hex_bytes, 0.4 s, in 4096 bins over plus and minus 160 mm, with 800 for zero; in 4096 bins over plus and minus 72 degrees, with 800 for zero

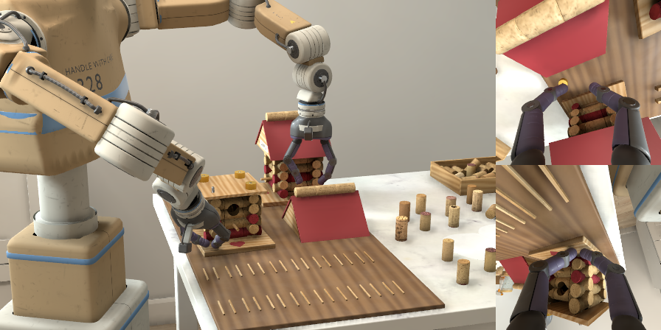R -83 622 1535, 20 75 63, -95 1 30, 4, tips 0 -10 146, 0 10 146. L 135 568 1779, -1 100 0, -99 -1 12, 33, tips 0 25 146, 0 -24 146. Base. Camera 658, 0 29 96, 100 1 0

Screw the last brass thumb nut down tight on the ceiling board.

800800800800800800F2880080080080080080070767C9467FE7FE6E9BD2800800800800800800800800800
